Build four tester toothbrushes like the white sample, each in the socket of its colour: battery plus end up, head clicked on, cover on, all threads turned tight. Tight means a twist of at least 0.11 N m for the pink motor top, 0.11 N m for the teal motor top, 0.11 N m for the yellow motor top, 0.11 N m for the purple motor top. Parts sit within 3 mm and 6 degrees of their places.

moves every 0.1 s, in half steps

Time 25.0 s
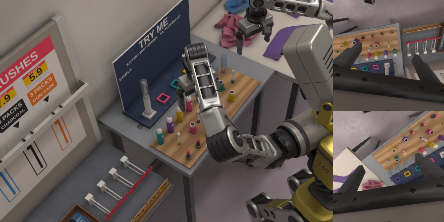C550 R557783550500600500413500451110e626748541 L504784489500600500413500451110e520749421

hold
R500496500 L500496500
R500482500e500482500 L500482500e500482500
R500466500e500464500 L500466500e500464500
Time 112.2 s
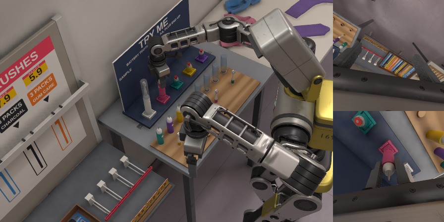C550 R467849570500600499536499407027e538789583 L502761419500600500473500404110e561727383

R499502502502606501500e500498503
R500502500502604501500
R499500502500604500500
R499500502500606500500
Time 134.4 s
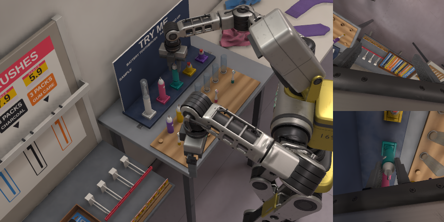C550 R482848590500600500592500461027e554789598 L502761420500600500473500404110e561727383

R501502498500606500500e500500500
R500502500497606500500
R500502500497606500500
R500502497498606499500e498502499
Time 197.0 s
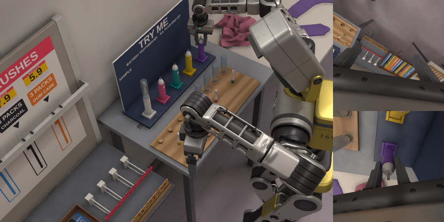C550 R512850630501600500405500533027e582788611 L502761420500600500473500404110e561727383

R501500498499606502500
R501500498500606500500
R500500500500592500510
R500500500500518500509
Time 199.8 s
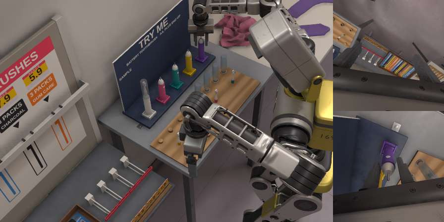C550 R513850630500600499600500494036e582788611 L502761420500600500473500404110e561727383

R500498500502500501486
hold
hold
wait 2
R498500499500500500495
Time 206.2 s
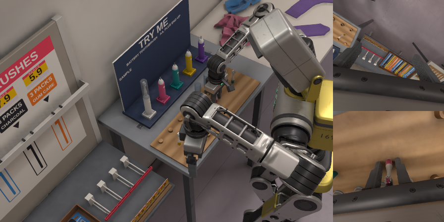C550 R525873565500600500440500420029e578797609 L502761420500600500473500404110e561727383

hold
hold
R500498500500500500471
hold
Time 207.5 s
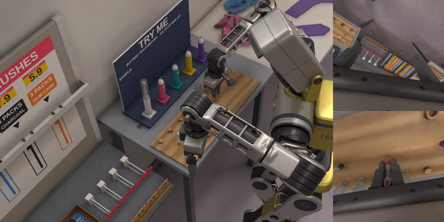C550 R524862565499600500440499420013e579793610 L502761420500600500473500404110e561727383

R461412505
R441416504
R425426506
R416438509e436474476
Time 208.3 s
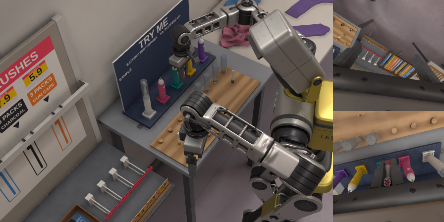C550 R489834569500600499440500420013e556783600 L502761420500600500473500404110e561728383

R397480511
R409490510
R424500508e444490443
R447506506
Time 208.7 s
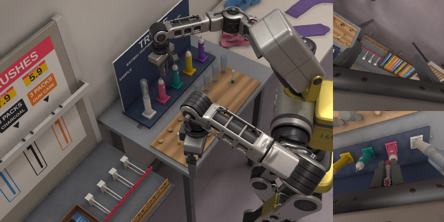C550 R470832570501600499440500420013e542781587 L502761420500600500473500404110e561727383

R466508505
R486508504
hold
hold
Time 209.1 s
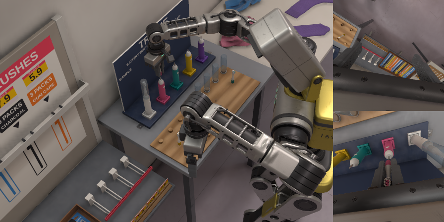C550 R467833571500600500440500420013e539781584 L502761420500600500473500404110e561727383

R500508500
R498516499
R498520499
R500518500
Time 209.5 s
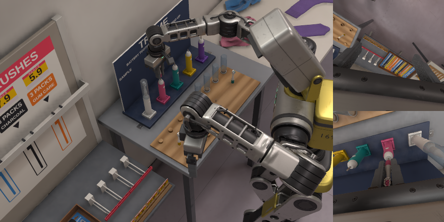C550 R467836571500600500440500420013e538783583 L502761420500600500473500404110e561727383

hold
R500504500
hold
hold
R500512500
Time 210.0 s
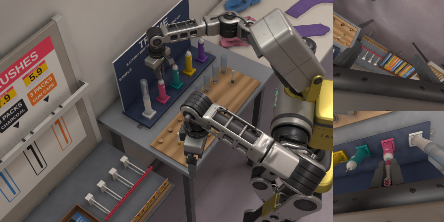C550 R467837571500600500440500420013e538783583 L502761420500600500473500404110e561727383

R500524500
R500528500
R500530500
R500534500
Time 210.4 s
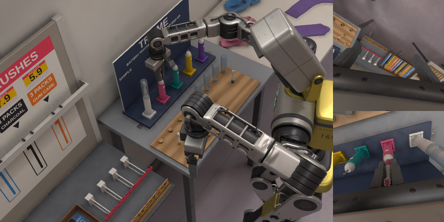C550 R467839570499600500440499420013e538785583 L503761419500600500473500404110e561727383

R502538501
hold
hold
hold
R500518500
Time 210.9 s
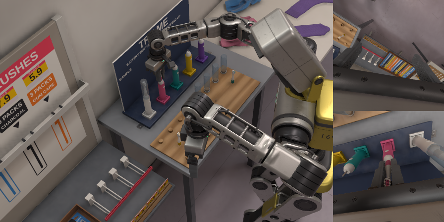C550 R467840570499600500440499420013e539785583 L503761419500600500473500404110e561727383

R500506500
R500498500
R502492501
R500490500
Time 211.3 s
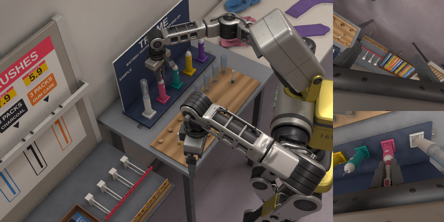C550 R467839571500600500440499420013e539785584 L502761420500600500473500404110e561727383

R500494500
hold
hold
R500504500
R500508500500500500517
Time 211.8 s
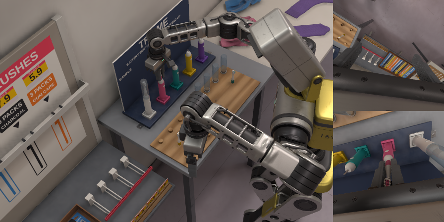C550 R467839571500600500440500420013e539785584 L502761420500600500473500404110e561727383

R500506500
R500502500
hold
hold
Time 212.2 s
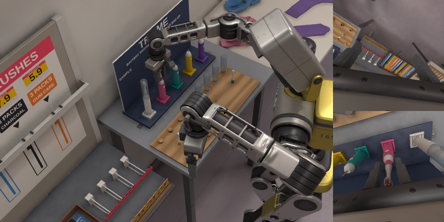C550 R467840571500600500440500420030e539785584 L502761420500600500473500404110e561727383

hold
R508500494
R519500487
R537502482
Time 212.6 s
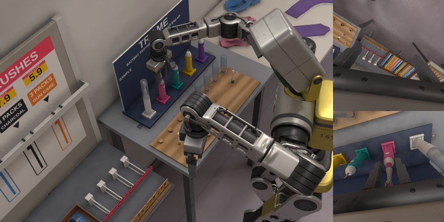C550 R469840569500600500440500420030e540786585 L502761420500600500473500404110e561727383

R557502478e537496543
R580502482e549494553
R596502491
R602504504
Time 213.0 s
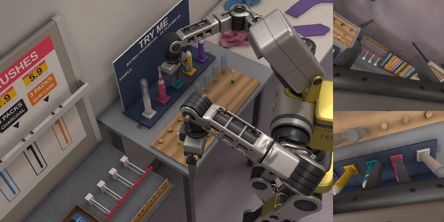C550 R486841565499600500440500420030e551785597 L502761419500600500473500404110e561728383

R602504517
R600506529
R597508535
R595508540
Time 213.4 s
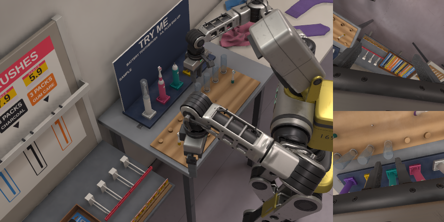C550 R508842571499600500440499420030e570786608 L502761420500600500473500404110e561727383

R594510548e600490532
R591512551e602492523
R588514551e606498516
R587518552
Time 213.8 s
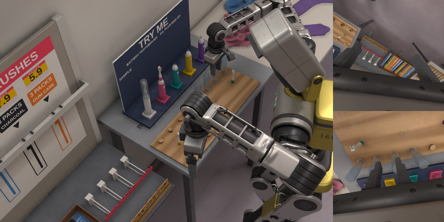C550 R528845581499600500440499420030e593785613 L502761420500600500473500404110e561727383

R583520551
R571526543
R555528535
R533524520
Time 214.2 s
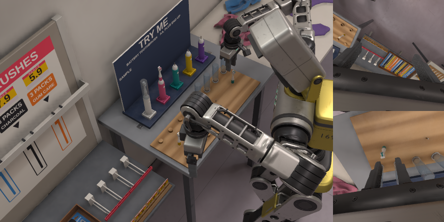C550 R544850591499600500440499420030e612784612 L502761420500600500473500404110e561727383

R515520510
R505512504
hold
hold
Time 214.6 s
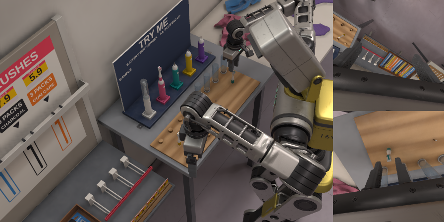C550 R546853592500600500440500420030e614784612 L502761420500600500473500404110e561727383

R498510499
R500524497
R500544497
R498562499
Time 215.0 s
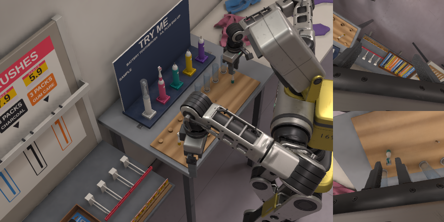C550 R546858592500600500440500420030e613785612 L502761420500600500473500404110e561727383

R500570500
R500568500
R500550500
R500530500
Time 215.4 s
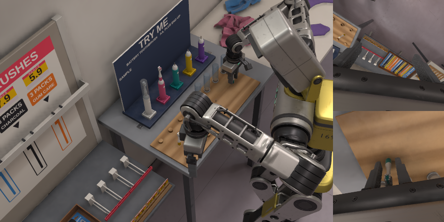C550 R546872592500600500440500420030e608787613 L502761420500600500473500404110e561727383

R500514500
hold
hold
R500498500500500500471
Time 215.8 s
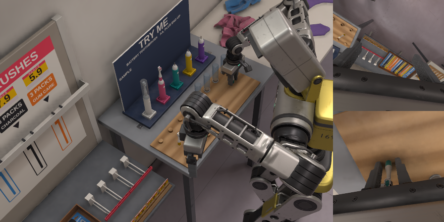C550 R546874592500600500440500420030e608788613 L502761420500600500473500404110e561727383

hold
hold
hold
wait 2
R500492500
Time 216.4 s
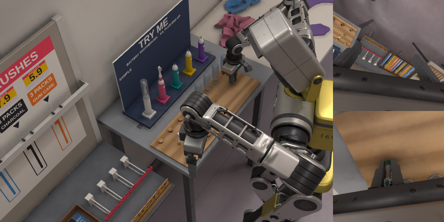C550 R546874592500600500440500420013e608788613 L502761420500600500473500404110e561727383

R500478500
R500458500
R497442500
R484426500
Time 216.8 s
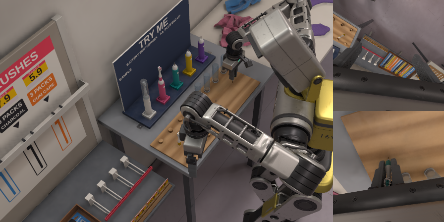C550 R545865592500600500440499420013e611786612 L502761420500600500473500404110e561727383

R467416501
R449420498
R433430497
R420440497e424494505
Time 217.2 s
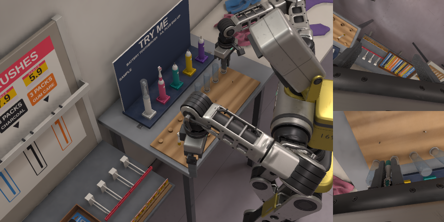C550 R535848592500600500440500420013e604785613 L502761420500600500473500404110e561727383

R415446497e416490501
R410454496e413490496
R408462496
R406468498
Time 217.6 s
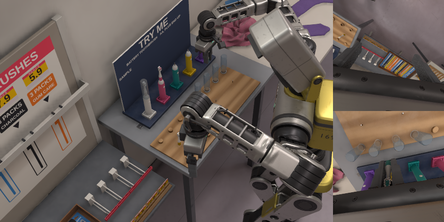C550 R515837591500600499440500420013e584783612 L502761420500600500473500404110e561727383

R403474498
R402480497502500501500
R405486496
R416494499
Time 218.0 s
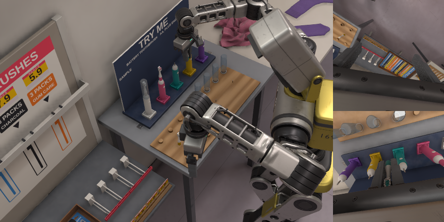C550 R494832590501600500440500420013e564782605 L502761420500600500473500404110e561727383

R432502499
R455506500e461496474
R473506500e479494484
R487504499
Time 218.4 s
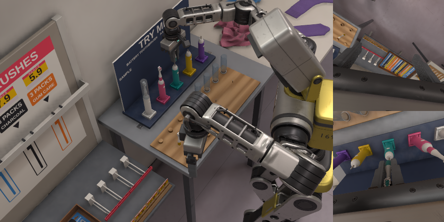C550 R483833590500600500440500420013e554782599 L502761420500600500473500404110e561727383

hold
hold
hold
R502508501
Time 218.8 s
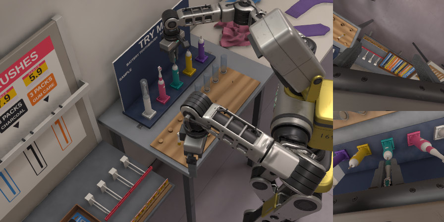C550 R482833590500600500440500420013e554782599 L502761420500600500473500404110e561727383

R502516504
R500518503
R500516500
R500510500
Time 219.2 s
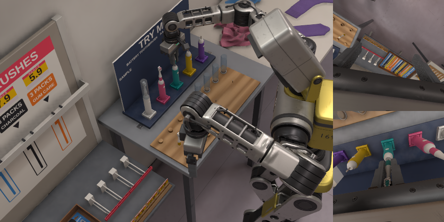C550 R482837590500600500440500420013e554783599 L502761420500600500473500404110e561727383

R500504500
hold
hold
R500512500
R500524500
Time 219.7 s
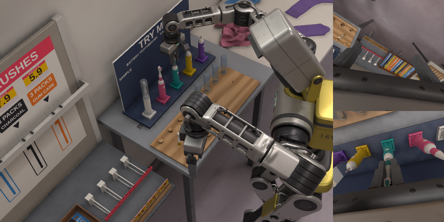C550 R482837590500600500440500420013e554784599 L502761420500600500473500404110e561727383

R500528500
R500530500
R502534501
R502538501
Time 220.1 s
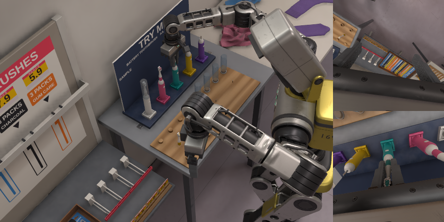C550 R482840590499600500440500420013e554785599 L503761419500600500473500404110e561727383

hold
hold
R502516501
R502506501
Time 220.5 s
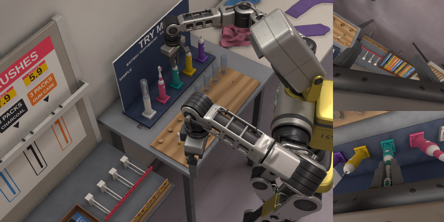C550 R482840590499600500440500420013e554785599 L502762419500600500473500404110e561727383

R500496500
R500490500
R500490500
hold
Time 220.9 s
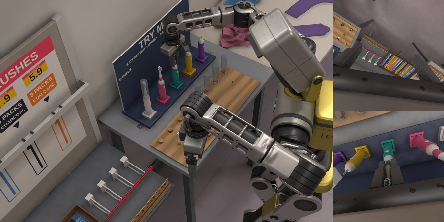C550 R482839590500600500440500420013e554785599 L502761420500600500473500404110e561727383

hold
R500504500
R500508500500500500517
hold
hold
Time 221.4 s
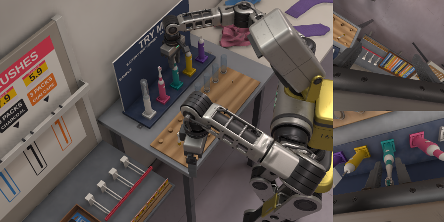C550 R482840590500600500440500420030e554785599 L502761420500600500473500404110e561727383

hold
hold
hold
R505496494
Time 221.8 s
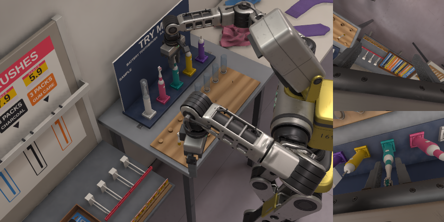C550 R482840590500600500440500420030e554785599 L502761420500600500473500404110e561727383

R513490485
R522482472
R528480453
R526482430e506488505
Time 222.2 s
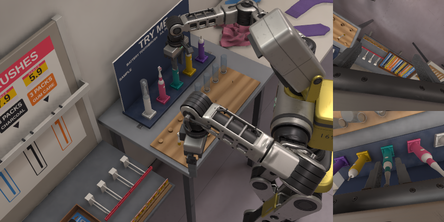C550 R487837584500600500440500420030e557784601 L502761420500600500473500404110e561727383

R520488411e491488495
R512496401
R505504400
R499510401
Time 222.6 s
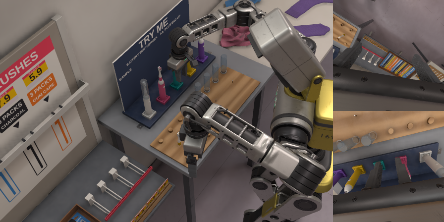C550 R490836563500600500440500420030e553783598 L502761420500600500473500404110e561727383

R496514401
R493520401e453506456
R491524401e451508449
R489524403e452510445
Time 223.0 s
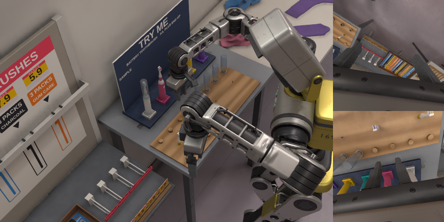C550 R488840541500600500440500420030e542785588 L502761420500600500473500404110e561727383

R489528406e457512443
R488532407
R488534410
R489534424
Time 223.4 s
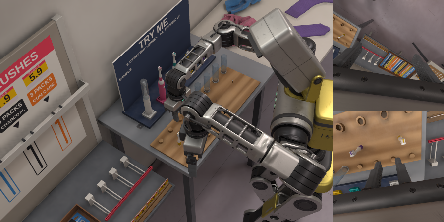C550 R486847520500600500440500420030e533789574 L502761420500600500473500404110e561727383

R490530441
R495524464
R499518480
R499510492
